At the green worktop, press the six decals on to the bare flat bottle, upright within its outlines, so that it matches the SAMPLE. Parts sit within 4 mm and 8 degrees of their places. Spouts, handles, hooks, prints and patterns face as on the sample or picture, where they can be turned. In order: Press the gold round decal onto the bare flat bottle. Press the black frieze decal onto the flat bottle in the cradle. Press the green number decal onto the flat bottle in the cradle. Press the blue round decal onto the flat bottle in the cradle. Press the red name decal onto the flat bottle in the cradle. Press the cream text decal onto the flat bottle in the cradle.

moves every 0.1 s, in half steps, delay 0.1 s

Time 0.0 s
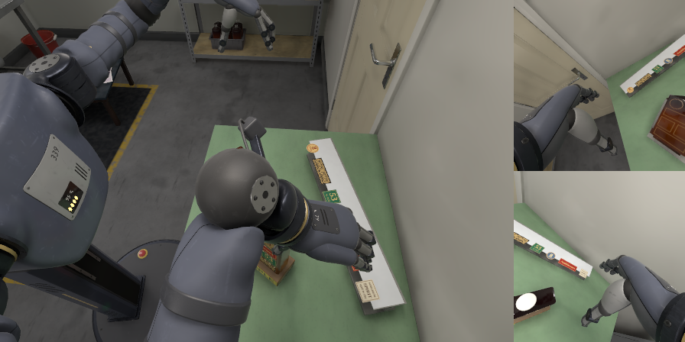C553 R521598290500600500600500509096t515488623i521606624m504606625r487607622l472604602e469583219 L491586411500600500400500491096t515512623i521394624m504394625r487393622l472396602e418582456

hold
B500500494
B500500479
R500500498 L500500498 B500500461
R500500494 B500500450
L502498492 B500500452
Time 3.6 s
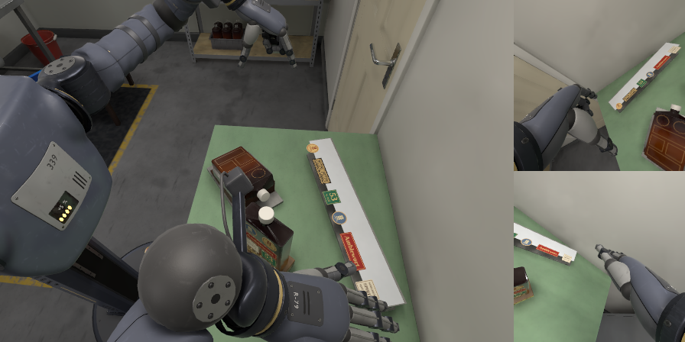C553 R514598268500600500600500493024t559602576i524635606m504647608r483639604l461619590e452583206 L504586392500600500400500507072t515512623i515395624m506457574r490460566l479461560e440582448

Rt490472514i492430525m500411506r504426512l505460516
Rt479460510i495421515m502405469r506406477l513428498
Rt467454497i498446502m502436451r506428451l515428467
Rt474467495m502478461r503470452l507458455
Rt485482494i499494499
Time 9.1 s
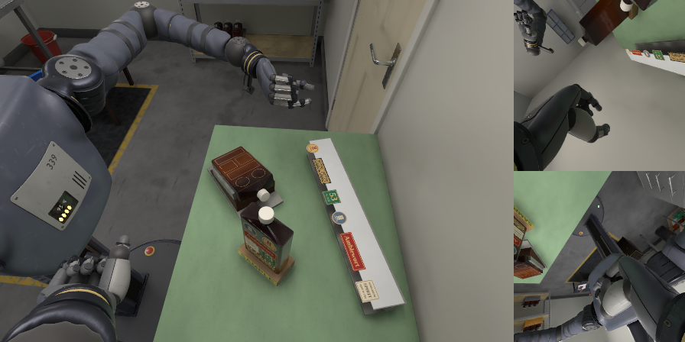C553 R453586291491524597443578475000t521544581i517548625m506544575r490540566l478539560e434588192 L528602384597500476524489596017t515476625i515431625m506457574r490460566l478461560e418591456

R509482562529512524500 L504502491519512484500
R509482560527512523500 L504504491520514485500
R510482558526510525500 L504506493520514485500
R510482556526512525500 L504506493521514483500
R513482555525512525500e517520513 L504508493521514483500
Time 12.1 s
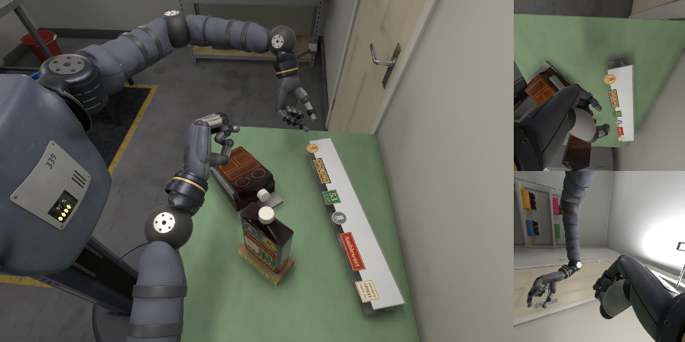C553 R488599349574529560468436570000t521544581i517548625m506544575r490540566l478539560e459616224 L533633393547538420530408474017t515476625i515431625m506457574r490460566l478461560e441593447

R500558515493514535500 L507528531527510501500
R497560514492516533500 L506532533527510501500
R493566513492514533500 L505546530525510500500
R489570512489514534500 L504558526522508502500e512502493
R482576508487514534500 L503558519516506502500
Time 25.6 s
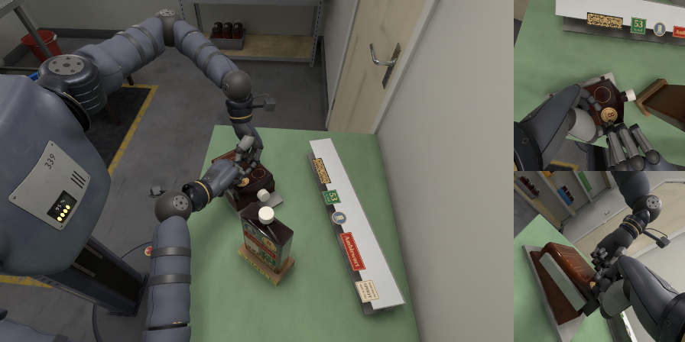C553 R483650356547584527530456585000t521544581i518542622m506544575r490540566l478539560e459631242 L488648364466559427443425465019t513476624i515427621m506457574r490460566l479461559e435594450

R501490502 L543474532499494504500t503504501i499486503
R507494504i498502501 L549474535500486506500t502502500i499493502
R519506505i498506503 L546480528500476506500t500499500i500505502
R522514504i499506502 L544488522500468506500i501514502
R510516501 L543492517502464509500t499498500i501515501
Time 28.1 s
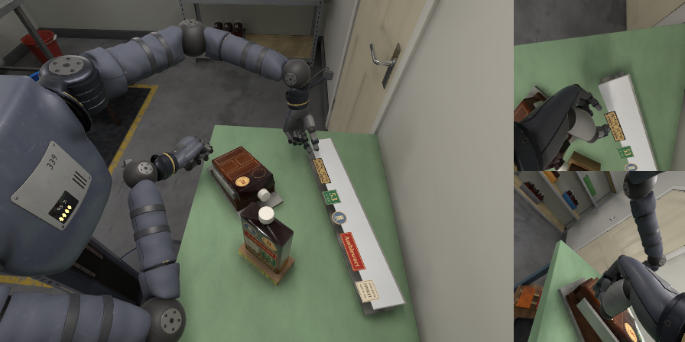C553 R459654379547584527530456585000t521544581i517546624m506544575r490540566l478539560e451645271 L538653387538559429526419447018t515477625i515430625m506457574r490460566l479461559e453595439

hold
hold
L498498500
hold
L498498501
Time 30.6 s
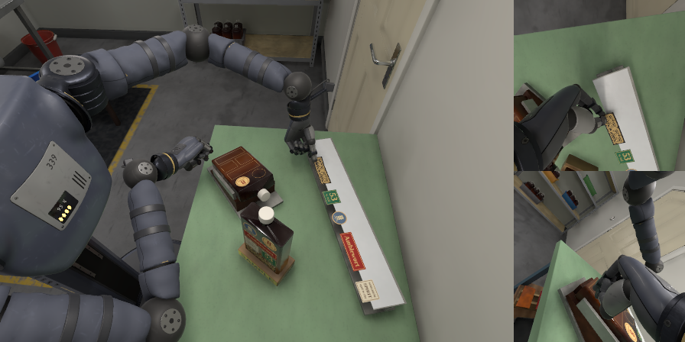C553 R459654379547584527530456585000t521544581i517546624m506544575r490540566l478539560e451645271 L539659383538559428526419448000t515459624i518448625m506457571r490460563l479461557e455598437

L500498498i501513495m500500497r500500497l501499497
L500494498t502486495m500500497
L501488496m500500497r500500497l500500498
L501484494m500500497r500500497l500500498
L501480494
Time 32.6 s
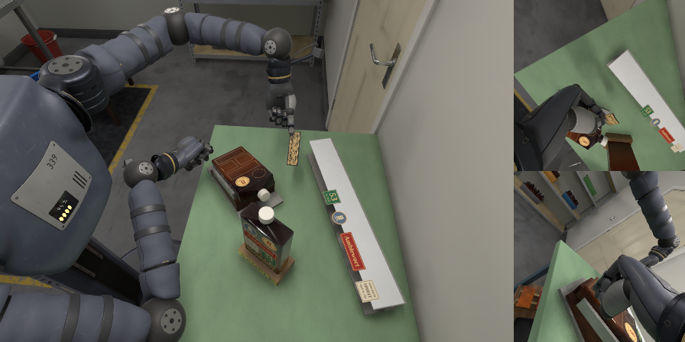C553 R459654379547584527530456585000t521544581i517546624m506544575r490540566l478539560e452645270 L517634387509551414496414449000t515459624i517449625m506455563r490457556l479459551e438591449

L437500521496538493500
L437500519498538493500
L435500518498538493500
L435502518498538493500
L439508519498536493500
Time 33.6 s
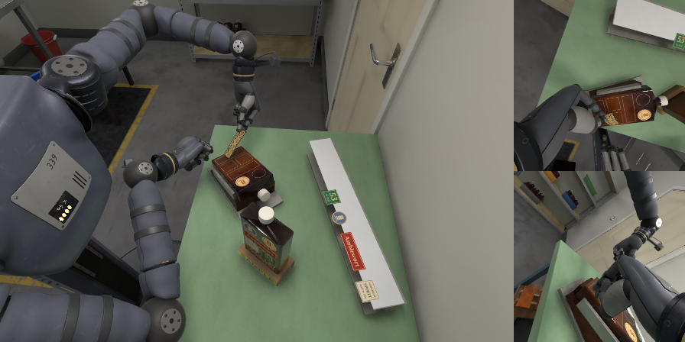C553 R459654379547584527530456585000t521544581i517546624m506544575r490540566l478539560e452645270 L483643396460548422457415470000t515459624i517449625m506455563r490457556l479459551e416590457

L475550508496518499500
L493544504498510500500
L504532499
L507522498
L507512498
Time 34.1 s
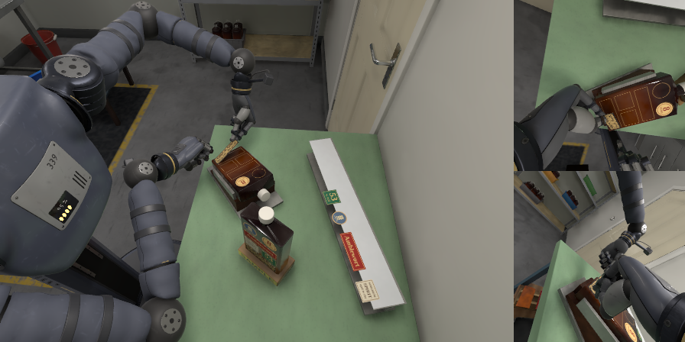C553 R459654379547584527530456585000t521544581i517546624m506544575r490540566l478539560e452645270 L480654397453546425454415476000t515459624i517449625m506455563r490457556l479459551e417591456

hold
hold
hold
hold
R509500504 L500498500500498500500
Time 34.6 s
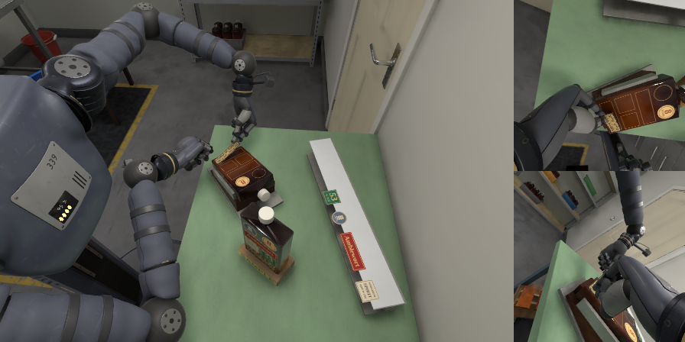C553 R459654379547584527530456585000t521544581i517546624m506544575r490540566l478539560e452645271 L480654397453547425454415476000t515459624i517449625m506455563r490457556l479459551e417591456

R522502512 L502500500500496498500
R536502520 L504506499504494493500
R547502527500498500500 L504514499508494486500
R550504529 L503518497510494484500
R549506527 L501516496510496486500
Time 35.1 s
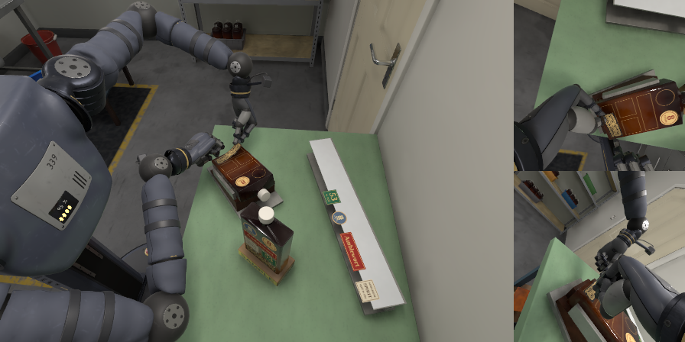C553 R470655386547584527529457585000t521544581i517546624m506544575r490540566l478539560e454642273 L482657397462555426447421468000t515459624i517449625m506455563r490457556l479459551e415591457

R536510520 L501510496507496489500
R520514509 L501506496504498493500
R510516502 L499504498t504485494i502512495
R505516497
R501514494e500502492
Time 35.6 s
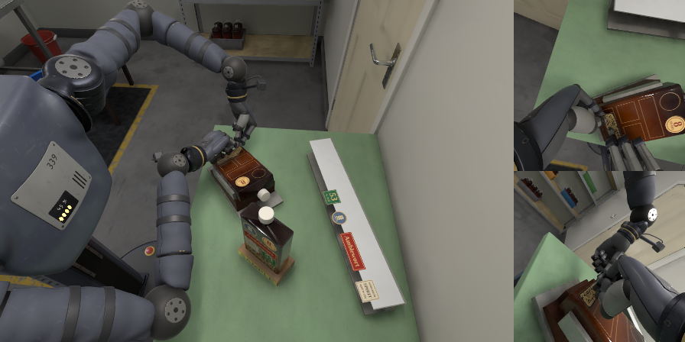C553 R475659388547584527529456585000t521544581i517546624m506544575r490540566l478539560e454642275 L482659397466559427444425466000t515458624i517448625m506455563r490457556l479459551e413590457

R500514494e500502492
R500518494e498504491
R502522492
hold
hold
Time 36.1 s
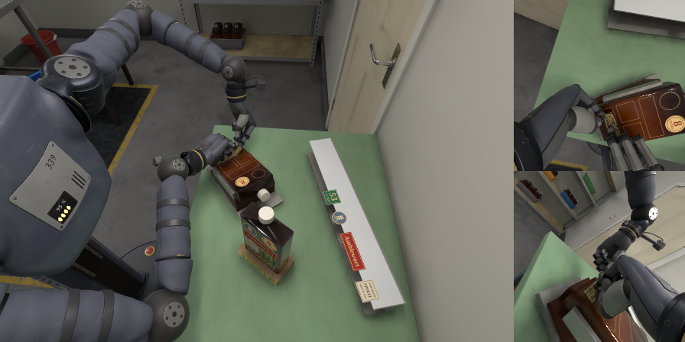C553 R474660387547583528528455585000t521544581i517550625m506544575r490540566l478539560e454642273 L482659396466559427444425466000t515458624i517448625m506455563r490457556l479459551e413590457

L502502499500500500500
hold
Ri501497499 Lt500503500i500501500l501500500
Lt501502499i500501500
Ri501496499 Lt502502499i500501500
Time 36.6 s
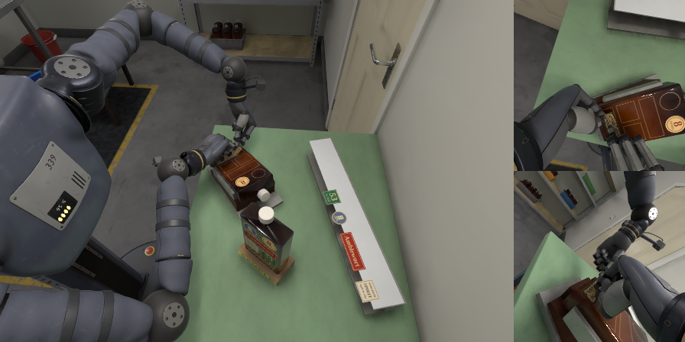C553 R474660387547583528528455585000t521544581i517550625m506544575r490540566l478539560e454642273 L482659397466559427444425466000t515461624i517448626m506455563r490457556l479458551e414590457

Lt502502499
Lt502504500
Ri501494498 Lt501507501
Lt500507501i500499500
Ri501493498 Lt498502501i500499500
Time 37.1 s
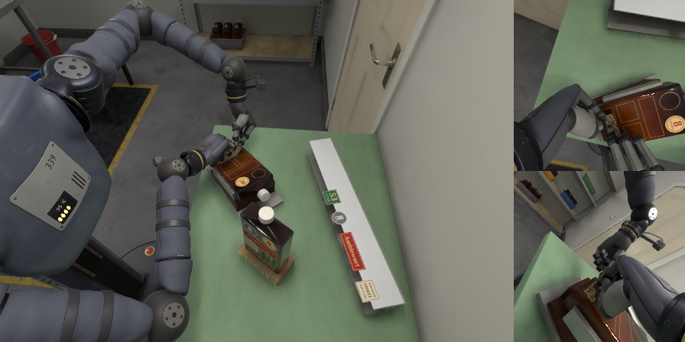C553 R474660387547583528528455585000t521544581i517551625m506544575r490540566l478539560e454642273 L482659396466559427444425466000t517468624i517450625m506455563r490457556l479458551e414590457

Ri501492497 Lt498499500
hold
R505520495 L502500500
Ri501493497
hold
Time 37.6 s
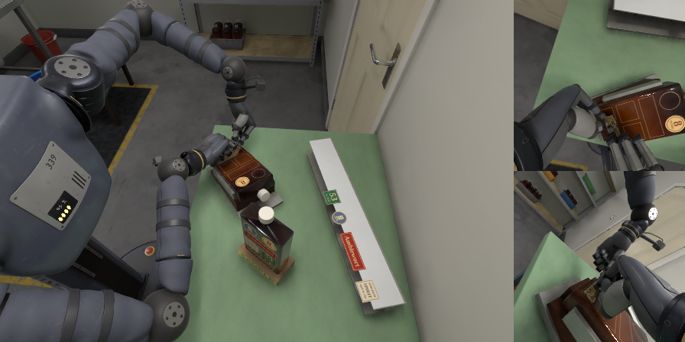C553 R474660387547583529528455585000t521544581i517549625m506544575r490540566l478539560e454642273 L481659396466559427444425466000t515466624i517452625m506455563r490457556l479458551e413590457

hold
hold
L504502501
hold
L504502501
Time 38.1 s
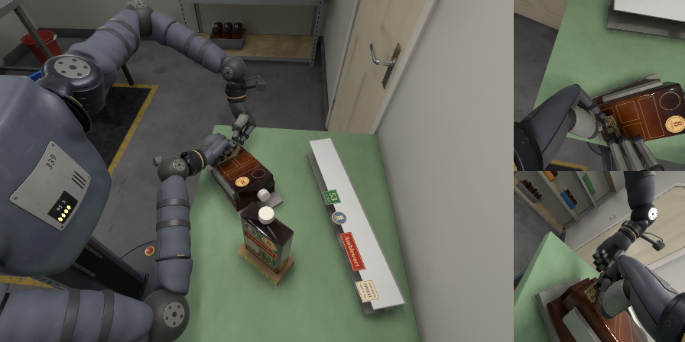C553 R474660387547583529528455585000t521544581i517549625m506544575r490540566l478539560e454642273 L482659396466559427444425466000t515466624i517452625m506455563r490457556l479458551e414590457

hold
hold
Ri501493497 L504500501
L505500503
Ri501494497 L507500504
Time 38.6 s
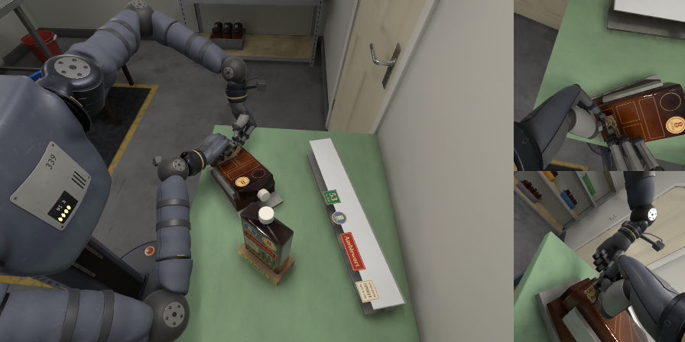C553 R474660387547583529528455585000t521544581i517549625m506544575r490540566l478539560e454642273 L482659397466559427444425466000t515466624i517452625m506455563r490457556l479458551e414590457

L505502503
Ri501495498 L505502505
L507502506
L509500506
Ri501496498 L511500507
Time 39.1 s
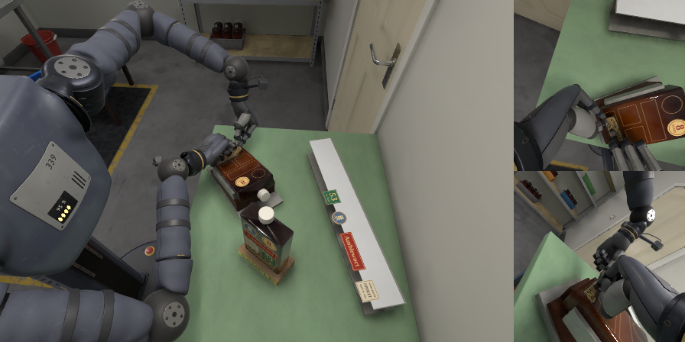C553 R474660387547583529528455585000t521544581i517549625m506544575r490540566l478539560e454642273 L484659398466559427444425466000t515466624i517452625m506455563r490457556l479458551e415591457

L512500509
Ri501497498 L514500510
L507492504t499501500
L499484498
Ri500498499 L489486487t499502500
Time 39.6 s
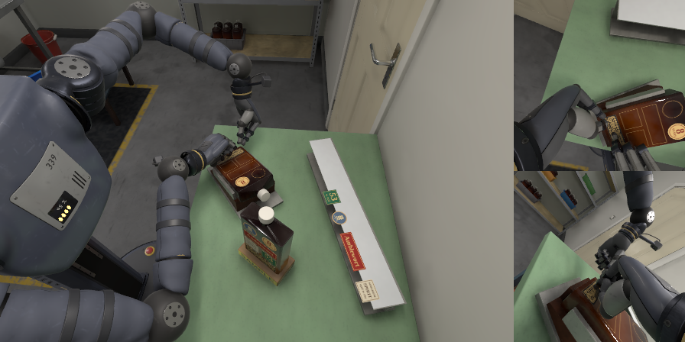C553 R474660387547583528528455585000t521544581i517549625m506544575r490540566l478539560e454642273 L485657399466559427444425466000t515467624i517452625m506455563r490457556l479458551e415591457

L482496481
L488512482t500501500
Ri500498499 L497524489
Ri500498499 L502526492
L505522495
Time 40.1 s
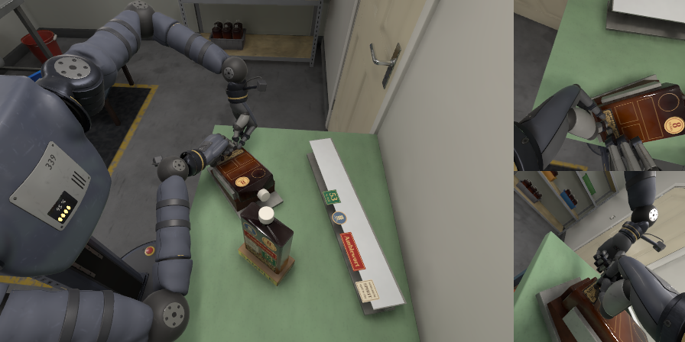C553 R474660387547583528528455585000t521544581i517550625m506544575r490540566l478539560e454642273 L483660396466559427444425466000t514469624i518456623m506455563r490457556l479458551e415591457

L503514497
Ri500499499 Li499494502
Ri500499499 L501508496
hold
Ri500499499 L500506498502500500500t501495500i498484503m500501508r500503507l500502506
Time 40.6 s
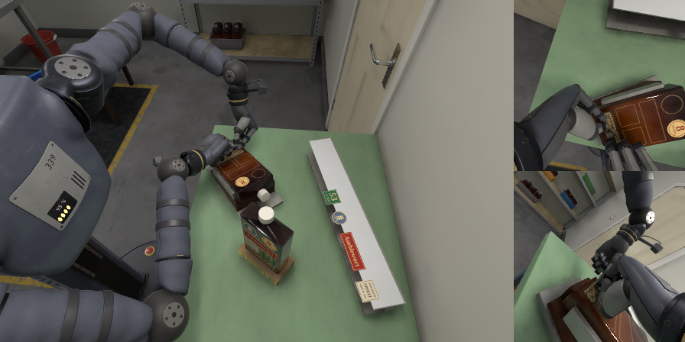C553 R474660387548583528528455585000t521544581i517550625m506544575r490540566l478539560e454642273 L483661396466559427444425466000t514470624i518458622m506455563r490457556l479458551e415591457

R505514497i500499499 L500500498t501503500i496470502
R504510499498500501500i500499499 L500494500t501507500i496461500
R504506501i500499499 L501490502i496461500m500500505
R503500503i500500499 L504488509t500505500i496466502m500500502r500500502l500500502
R503496503 L511490513i497472504m500500502
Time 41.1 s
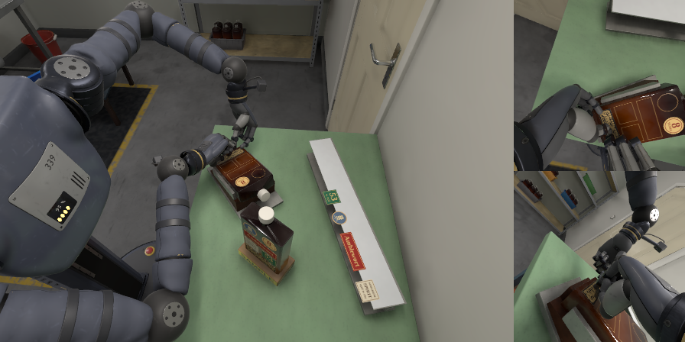C553 R474659387547584528528456585000t521544581i517549625m506544575r490540566l478539560e454641274 L483658396467560427443425465017t515476625i516432620m506457573r490460563l479461557e414590457

R503492503 L515486514i497480503m500500501r500500502l500500502
R500488502i499503500 L522462518i500504503r500500502
R498488501i499503501 L526440519500498500500i501514503
R496496499i500501500 L535436509500492502500i501515502
R498508493i500502501 L541446494501484504500i501509501
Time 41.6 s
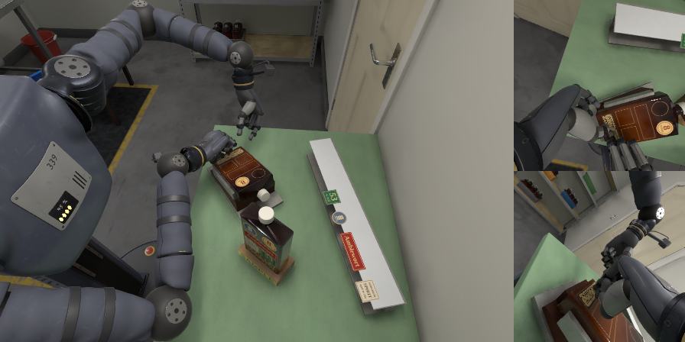C553 R474657388547584527529456585000t521544581i517548624m506544575r490540566l478539560e455641274 L489647400468559426445425464020t515477625i515426625m506457574r490460565l478461559e416590457

R493516488i500501500 L548466475500474506500e541500492
R486516484 L550484457500468508500i500502500e548500490
R480510482 L550492451500466508500
R476508481i500501500 L550494451502466509500
R472506480i500499500 L552494449501464511500
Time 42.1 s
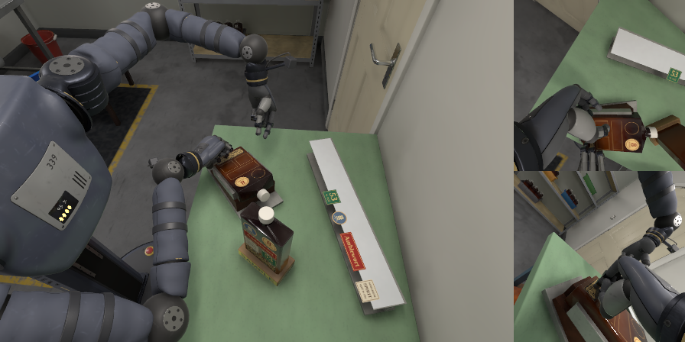C553 R470659384547584528528455585000t521544581i517550625m506544575r490540566l478539560e453643271 L504641390485558420464421450018t515476625i515430626m506457574r490460565l478461559e429591453

R472506480 L552494449500464508500
R479498486i500497499 L550494449500464508500
R485488494i501494498 L550492449502464509500
R486480497 L552492449502462509500
R484476490i500497499 L550494449500464508500
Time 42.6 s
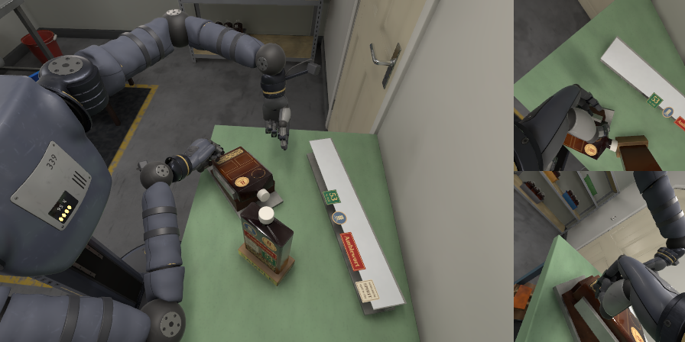C553 R465657381547584528529456585000t521544581i517547624m506544575r490540566l478539560e452645270 L521639375511558419492420441018t515476625i515430626m506457574r490460565l478461559e445593445

R490474466i500499500e510490476 L550498449499464510500
R499474446e514486454 L552504449500464508500
R505480448i500501500 L552522451500466508500
R506488462 L550540457498468508500e547506454
R504494483 L546550466498470508500e540510457
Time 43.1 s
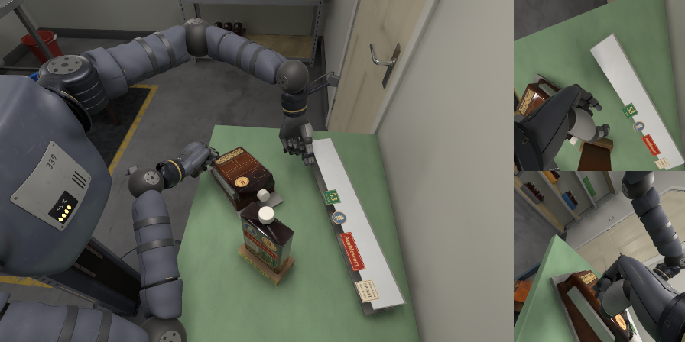C553 R465652370547584528529456585000t521544581i518546624m506544575r490540566l478539560e454642261 L534644363528559425515420442018t515476625i515430626m506457574r490460565l478461559e460594433

R501498496i500502501 L542550472497474505500
Ri500502501 L530542479497482503500
L518526486500488502500
L508512494
hold
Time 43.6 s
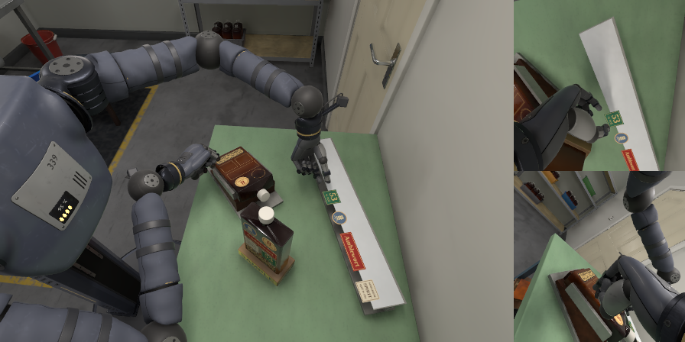C553 R465651370547584527529456585000t521544581i518548625m506544575r490540566l478539560e454642260 L542653358538559429527420447018t515476625i515430626m506457574r490460565l478461559e466597425

hold
L500500500
hold
hold
hold
